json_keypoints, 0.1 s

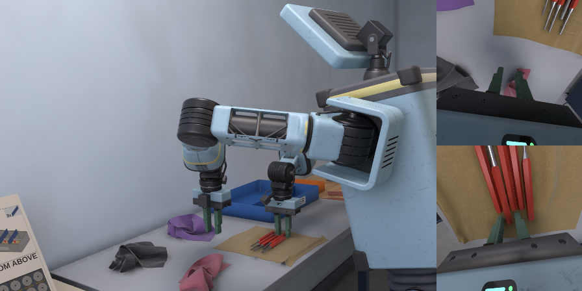R 384 -76 15, 0 0 -100, 100 5 0, 24. L 471 189 94, 1 -1 -100, -100 1 -1, 26. Base. Camera -379 1241 534, 61 -78 -14, -79 -61 -5
{"right": {"points": [383.7, -75.1, 135.3, 361.7, -76.6, 15.3, 405.7, -74.4, 15.3]}, "left": {"points": [470.0, 190.0, 213.6, 447.7, 189.5, 93.5, 493.9, 189.1, 93.8]}, "base": [0.0, 0.0, 0.000]}

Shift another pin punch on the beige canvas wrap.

{"right": {"points": [383.7, -75.2, 135.4, 373.6, -76.1, 15.4, 393.6, -75.1, 15.4]}, "left": {"points": [470.0, 189.8, 213.8, 447.7, 189.3, 93.6, 493.9, 188.9, 94.0]}, "base": [-0.2, -0.1, 0.000]}
